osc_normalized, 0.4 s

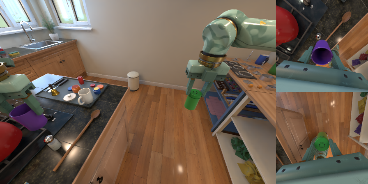R 406 -292 249, 0 -1 -100, -35 -94 1, 45. L 407 297 249, -1 0 -100, 1 -100 0, 59. Base. Head -10 39. Camera 137 -14 504, 77 -13 -63, -17 -98 0

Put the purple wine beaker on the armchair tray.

[0.004, -0.001, -0.002, 0.000, 0.000, 0.000, 0.35, 0.003, -0.001, -0.001, 0.000, 0.000, 0.000, 0.02, -0.143, 0.056, -0.004, 0.000, 0.000]
